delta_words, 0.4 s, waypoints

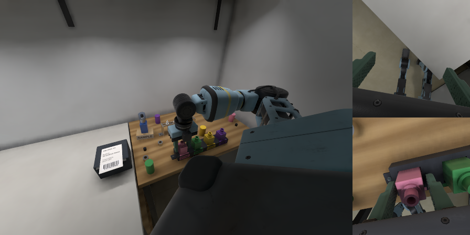R 26 405 359, 0 100 1, 92 0 39, 48. L -330 185 -36, 0 100 0, 54 0 84, 110. Head -57 34. Camera 457, 0 57 82, 100 0 0

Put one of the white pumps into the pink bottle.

R left 4 up 29 away 9 tipaway 0 L right 0 tipaway 0 E500500
